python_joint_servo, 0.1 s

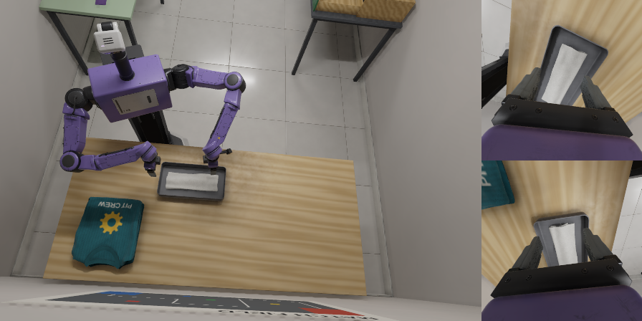R joints 72 25 103 111 -61 -124 57, 405 -18 1003, 0 1 -100, -93 36 0, 80. L joints 122 54 47 107 -53 -83 -34, 492 272 1003, 0 0 -100, 98 -20 0, 80. Torso joints 822. Base. Camera 1019 89 2479, -32 21 -92, 35 93 10
right.servo_j([1.258, 0.439, 1.793, 1.936, -1.056, -2.167, 1.001])
right.gripper.move(0.080)
left.servo_j([2.123, 0.946, 0.828, 1.861, -0.924, -1.448, -0.599])
left.gripper.move(0.080)
torso.move(0.822)
base.move(0.000, 0.000, 0.000)

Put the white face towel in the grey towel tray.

right.servo_j([1.335, 0.558, 1.799, 2.089, -0.923, -2.190, 1.082])
left.servo_j([2.253, 1.003, 0.795, 1.996, -0.879, -1.515, -0.404])
